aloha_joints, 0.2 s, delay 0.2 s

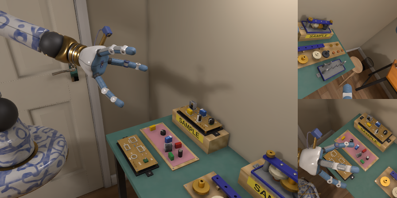R joints 16 -22 11 138 68 -26 26, 486 -138 421, 83 -52 -22, -50 -86 14, 142, tips 0 -82 147, 71 41 147, -71 41 147. Torso joints 521. Base. Camera 442 -697 658, 14 86 -49, 99 -17 -2
[0.278, -0.379, 0.187, 2.402, 1.193, -0.461, 0.450, 1.00, 0.000, -0.082, 0.147, 0.071, 0.041, 0.147, -0.071, 0.041, 0.147, 0.521, 0.000, 0.000, 0.000]

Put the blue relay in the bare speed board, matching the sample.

[0.278, -0.382, 0.187, 2.404, 1.193, -0.460, 0.450, 1.00, 0.000, -0.082, 0.147, 0.071, 0.041, 0.147, -0.071, 0.041, 0.147, 0.521, 0.031, -0.004, 0.000]
